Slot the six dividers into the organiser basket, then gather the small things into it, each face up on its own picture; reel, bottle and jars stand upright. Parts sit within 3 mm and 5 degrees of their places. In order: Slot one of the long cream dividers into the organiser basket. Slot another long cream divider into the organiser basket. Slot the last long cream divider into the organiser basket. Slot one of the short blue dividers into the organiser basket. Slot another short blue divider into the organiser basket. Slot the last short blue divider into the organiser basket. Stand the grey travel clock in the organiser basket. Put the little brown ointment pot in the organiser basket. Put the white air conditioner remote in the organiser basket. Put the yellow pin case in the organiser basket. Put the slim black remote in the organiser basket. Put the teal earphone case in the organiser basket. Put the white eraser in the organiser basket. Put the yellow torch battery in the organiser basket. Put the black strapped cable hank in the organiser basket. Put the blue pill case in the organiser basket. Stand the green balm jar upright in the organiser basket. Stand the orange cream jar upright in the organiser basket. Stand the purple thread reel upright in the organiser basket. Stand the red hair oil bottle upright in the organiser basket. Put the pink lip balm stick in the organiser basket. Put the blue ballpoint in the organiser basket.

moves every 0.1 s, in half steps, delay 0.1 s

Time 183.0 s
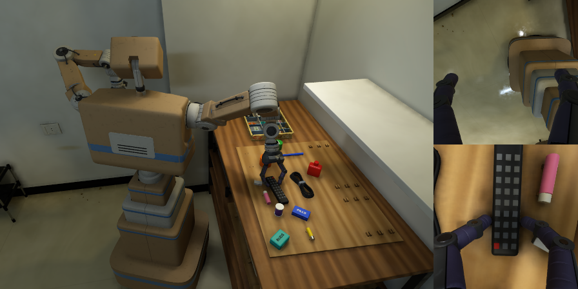C537 R562714465511592461404500473039t500473646i500528647e539610461 L369697590500600500598500480126t500575646i500426647e317621580

Rt500504499i500493498
Rt500513496i500479493
R498496498t500522491i500467485
R500484500t500524489i500464483
R503472505500504498500t500525489i500464483
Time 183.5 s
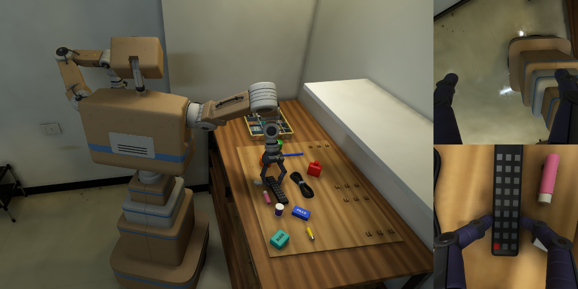C537 R562714465511592461404500473033t500476646i500525646e539610460 L369697590500600500598500480126t500575646i500426647e317621580

R511464516501514494500t500525490i500464484
R523462530502522490500
R536454547504530487500t500524490
R539448556505536483500
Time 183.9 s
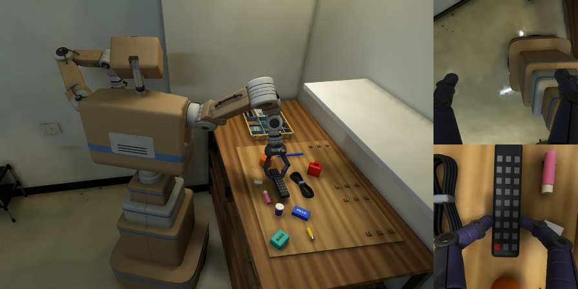C537 R565707469511592461402504482032t500476645i500525646e538607463 L369697590500600500598500480126t500575646i500426647e317621580

R534450559507534481500e504474545
R529456554509528483500e497472542
R523462545509522485500
R516470535508516487500
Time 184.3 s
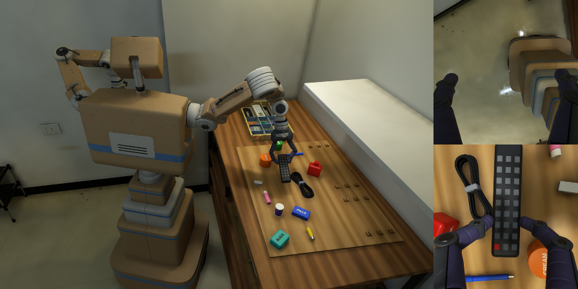C537 R574696484514592464402518510032t500476645i500525646e538602472 L369698590500600500598500480126t500575646i500426647e317621580

R507482517
R501492504502502498500
hold
hold
